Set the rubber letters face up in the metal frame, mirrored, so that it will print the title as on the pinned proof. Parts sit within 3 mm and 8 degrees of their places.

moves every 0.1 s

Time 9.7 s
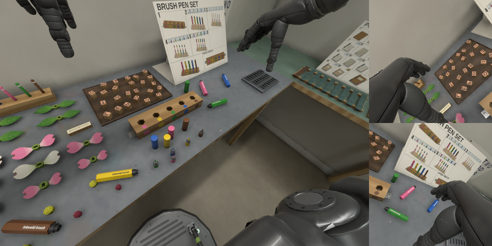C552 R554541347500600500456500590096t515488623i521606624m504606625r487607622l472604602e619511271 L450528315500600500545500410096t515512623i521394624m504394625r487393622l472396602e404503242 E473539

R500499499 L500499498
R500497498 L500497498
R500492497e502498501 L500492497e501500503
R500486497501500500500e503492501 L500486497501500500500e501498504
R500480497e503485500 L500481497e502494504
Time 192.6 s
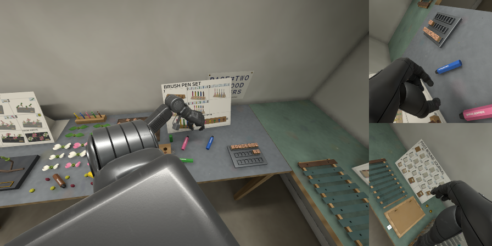C548 R650548208500600500583500555096t515488623i521606624m504606625r487607622l472604602e581512134 L515641365504598519401502510015t515474624i515432625m507457574r490460565l479461560e433618311 E557548

L429501513500469501500e474501453
L429501513500468501500e480500455
L428501512499468501500e486500457
L429501511499469501500e491500462
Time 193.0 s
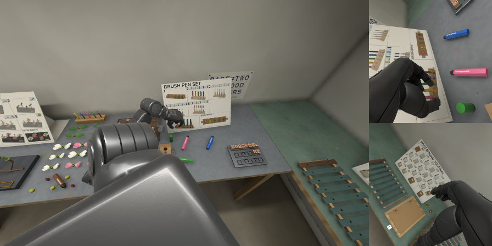C548 R650548208500600500583500555096t515488623i521606624m504606625r487607622l472604602e581512134 L483641370495598518407502464015t515474624i515432625m507457574r490460565l479461560e425618293 E557548

L428501511500469501500e494500467
L429502511500468501500
L429502512499468501500
L429503512499468501500
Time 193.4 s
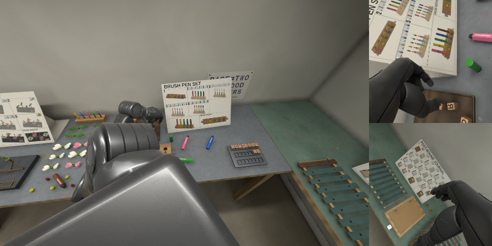C548 R650547208500600500583500555096t515488623i521606624m504606625r487607622l472604602e581511135 L455640374487598514430501429015t515474624i515432625m507457574r490460565l479461560e423618282 E557548

L429505512499469501500
L432512511499469501500
L439521510500471501500
L454529508500475500500
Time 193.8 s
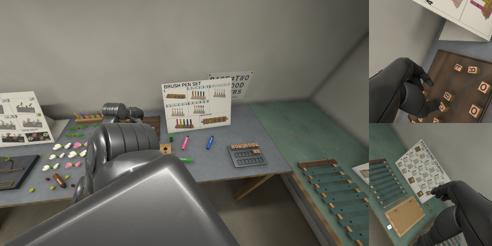C548 R650547208500600500583500555096t515488623i521606624m504606625r487607622l472604602e582511135 L428644378482598507464500407015t515474624i515432625m507457574r490460565l479461560e423618279 E557548

L473531505500481500500
L491525502499488500500
L499514500499494501500
L502505500
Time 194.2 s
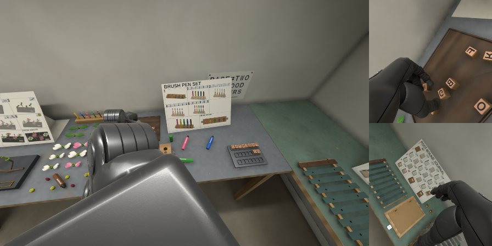C548 R650547208500600500583500555096t515488623i521606624m504606625r487607622l472604602e582511135 L420653378482598503482500402015t515474624i515432625m507457574r490460565l479461560e428621278 E557548

hold
hold
L501500501
hold
L500503501
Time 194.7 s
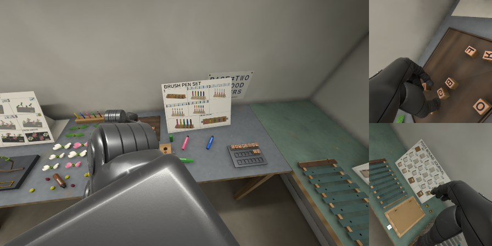C548 R650547208500600500583500555096t515488623i521606624m504606625r487607622l472604602e582511135 L421653378481598503483500402015t515474624i515432625m507457574r490460565l479461560e428621279 E557548

L498509501500501500500e504502499
L498514501
L499516501
L500514501
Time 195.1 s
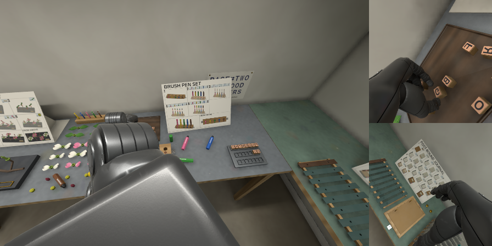C548 R650548208500600500583500555096t515488623i521606624m504606625r487607622l472604602e582511135 L420657379481598503482500402015t515474624i515432625m507457574r490460565l479461560e430622278 E557548

L501511501
L501506500
L501503500
hold
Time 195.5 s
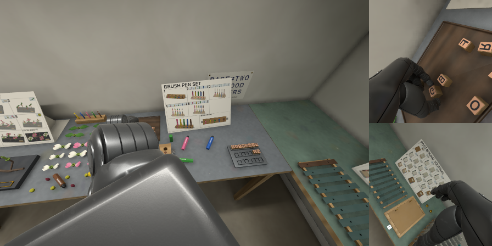C548 R650548208500600500583500555096t515488623i521606624m504606625r487607622l472604602e582511135 L420661379481598503482500402015t515474624i515432625m507457574r490460565l479461560e431623278 E557548

hold
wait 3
L502500501
hold
hold
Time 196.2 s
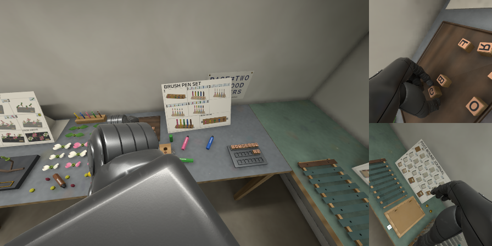C548 R650548208500600500583500555096t515488623i521606624m504606625r487607622l472604602e582511135 L420661379481598503482500402015t515474624i515432625m507457574r490460565l479461560e431623278 E557548

hold
Lt500498500i500502500
Lt500496500i500504500
L501499500500501500500
Lt500496500i500504500
L500500501500501500500t500497500i500504500
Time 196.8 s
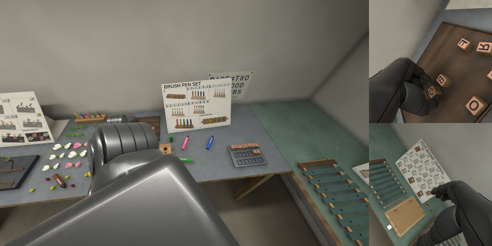C548 R650548208500600500583500555096t515488623i521606624m504606625r487607622l472604602e582511135 L420661379481598504481500402009t515470624i515436625m507457574r490460565l479461560e431623278 E557548

L500498501t500497500i500504500
L500488501t501495498i501506498
L503475500500501500500t502482494i503517493m500500498r500499498l500499498
L513460499500510500500t503471488i505528487m500500497r500500497l501500497
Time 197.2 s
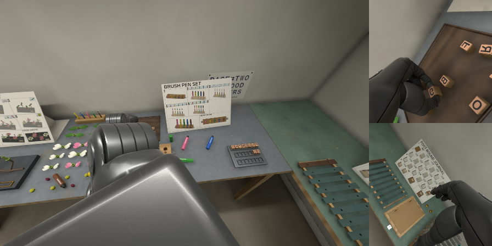C548 R650548208500600500583500555096t515488623i521606624m504606625r487607622l472604602e582511135 L420659379481598504481500402007t515469624i516438625m507457574r490460565l479461559e429622278 E557548

L527454497500520500500t503469486i505529486m500500497l501500497
L546461495500528500500t504469486i505529486m500500497r500500497l501499497
L561474493500531500500m500500497r500500497l500500498e489492507
L571487491499533500500t505470487m500500497l500500498e496497510
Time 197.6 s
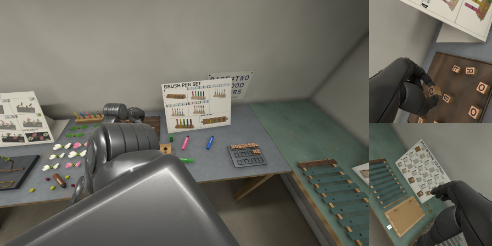C548 R650548208500600500583500555096t515488623i521606624m504606625r487607622l472604602e582511135 L436643377483598510451500413005t514467623i516439625m507456569r491460561l479460555e422617280 E557548

L573495491499533500500m500500497r499500497l500500498
L574499491500533500500
L574500492500532499500m500500497r500499498l500499498
L573500491500532499500
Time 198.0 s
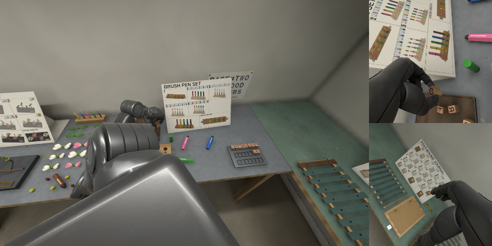C548 R650548208500600500583500555096t515488623i521606624m504606625r487607622l472604602e581511135 L460641374487598516422500438005t514467623i516439625m507456566r490460558l479460553e422617286 E557548

L573500490499532499500
L573500488500533500500m500499498r500499499l500499499
L573500487500533500500e516501541
L572500486500532499500
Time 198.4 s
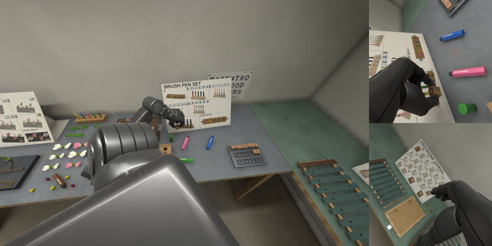C548 R650548208500600500583500555096t515488623i521606624m504606625r487607622l472604602e581511135 L488641370494598519403499476005t514467623i516439625m507456563r490459557l478459552e425616300 E557548

L572500485499532499500t506470487r499499499l500499499
L571500484500532499500
L571499483500532499500e538498545
L571499482500532499500e546499542
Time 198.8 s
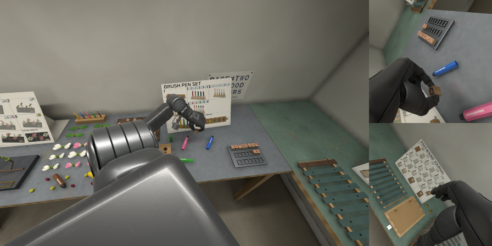C548 R650548208500600500583500555096t515488623i521606624m504606625r487607622l472604602e581511134 L519642363504598519403499523005t515467623i516439625m507455563r490458556l478458551e436616318 E557548

L571499481500532499500e554500538
L571500479500533499500e561499533
L569500478500532499500e566499526
L569499477500532499500e571496520
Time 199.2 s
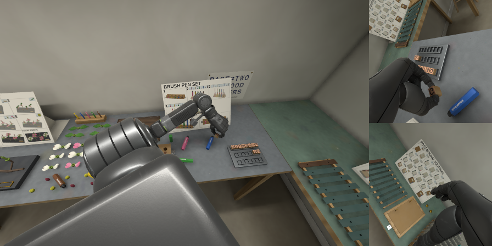C548 R650548208500600500583500555096t515488623i521606624m504606625r487607622l472604602e581511134 L542642356511598516418499558005t515467623i516439625m507455563r490458556l478458551e458615331 E557548

L569499476500532499500e576493514
L569499476500532499500e579488509
L567503476499532499500
L564511478500531499500
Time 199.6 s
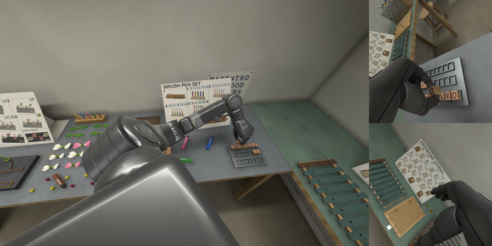C548 R650548208500600500583500555096t515488623i521606624m504606625r487607622l472604602e581511134 L572642345518598509454500589005t515467623i516439625m507455563r490458556l478458551e488611335 E557548

L556518480500529500500
L537524487500522500500
L519524493500516499500
L505517499501508499500
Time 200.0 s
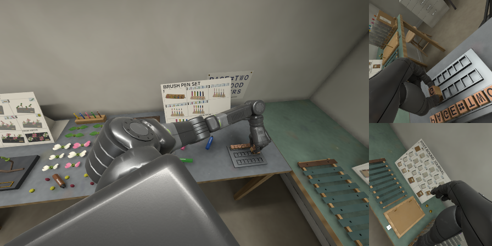C548 R650548208500600500583500555096t515488623i521606624m504606625r487607622l472604602e580511134 L588649339519598503483501599005t515467623i516439625m507455563r490458556l478458551e510603332 E557548

hold
hold
hold
hold
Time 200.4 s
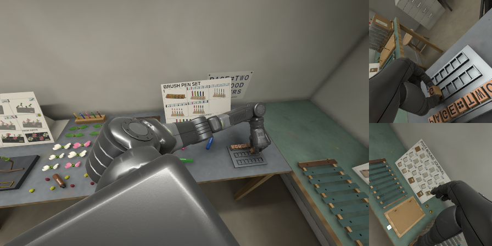C548 R650548208500600500583500555096t515488623i521606624m504606625r487607622l472604602e581511134 L589652339520598503488500599005t515467623i516439625m507455563r490458556l478458551e511602332 E557548

hold
hold
L497499500
hold
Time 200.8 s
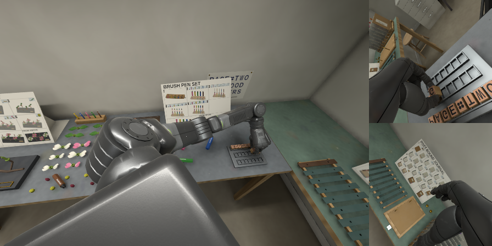C548 R650548208500600500583500555096t515488623i521606624m504606625r487607622l472604602e580511134 L589652339520598503488500599005t515467624i516439625m507455563r490458556l478458551e511603332 E557548

L497499500
hold
hold
L498501500499500500500
L498504501498500500500
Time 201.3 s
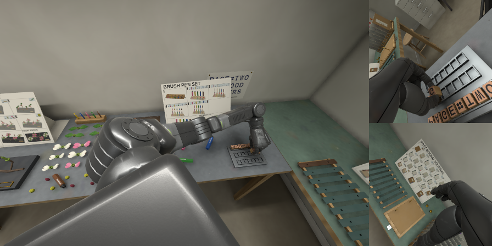C548 R650548208500600500583500555096t515488623i521606624m504606625r487607622l472604602e580511134 L589653339520598503488500599005t515467624i516439625m507455563r490458556l478458551e511603332 E557548

L498507501
L499508501
L499506500
hold
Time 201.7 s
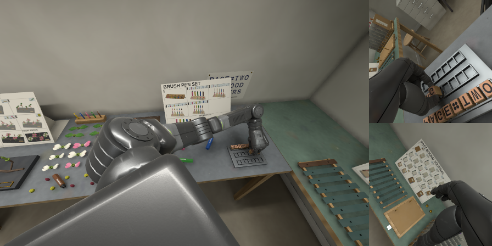C548 R650548208500600500583500555096t515488623i521606624m504606625r487607622l472604602e580511134 L589656339520598501488502599005t515467624i516439625m507455563r490458556l478458551e511603331 E557548

hold
hold
L498500501
L498501501
L498502501
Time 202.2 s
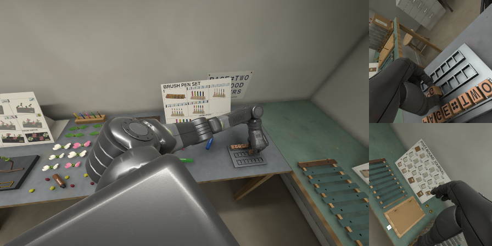C548 R650548208500600500583500555096t515488623i521606624m504606625r487607622l472604602e580511134 L588656339520598501488501599005t515467624i516439625m507455563r490458556l478458551e511603331 E557548

L498504500
L498505500
L499506500
L499505500
